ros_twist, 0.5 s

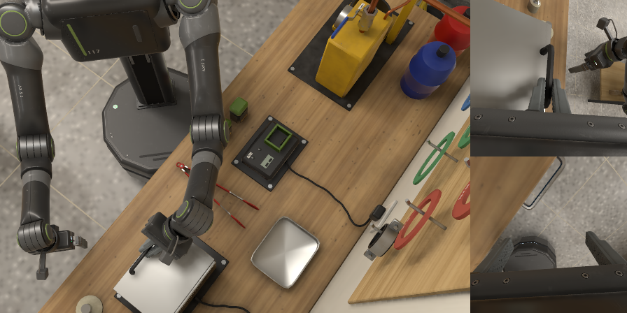R 641 -235 9, 0 0 -100, 0 -100 0, 110. L 710 30 191, 16 -65 -74, -64 -64 42, 10. Camera 897 224 1418, -31 4 -95, 14 99 0

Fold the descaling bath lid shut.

right_twist: {linear: {x: 0.000, y: 0.001, z: 0.000}, angular: {x: 0.00, y: 0.00, z: 0.00}}
right_gripper: {position: 0.110}
left_twist: {linear: {x: 0.001, y: -0.001, z: 0.001}, angular: {x: 0.00, y: 0.00, z: 0.00}}
left_gripper: {position: 0.030}
